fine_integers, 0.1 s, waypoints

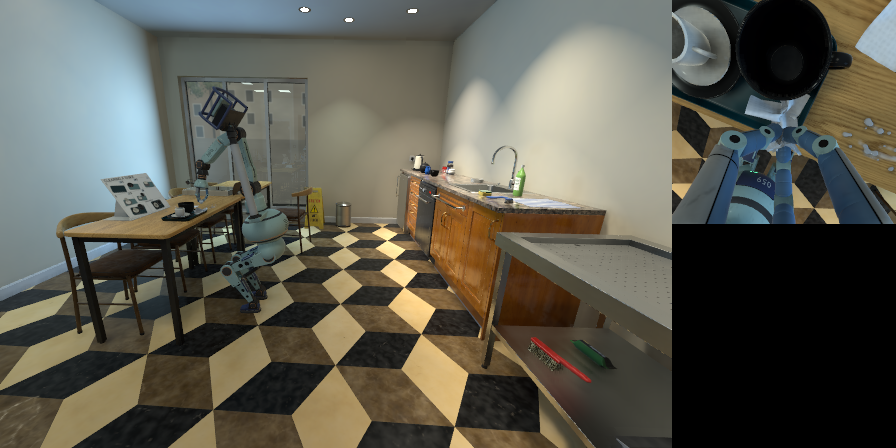R 345 6 94, 12 15 -98, -13 -98 -17, 5, tips 0 -11 147, 3 4 147, -14 7 146. Base. Camera -691 1984 493, 2 -96 -27, -100 -3 2
34499,583,9427,-29695,2102,-1679,495,0,-1125,14668,308,355,14659,-1369,722,14627,0,0,0

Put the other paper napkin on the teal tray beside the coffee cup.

34682,810,5490,-29751,1884,-1705,0,0,267,13975,-1279,-716,13402,324,-169,13683,54,45,1
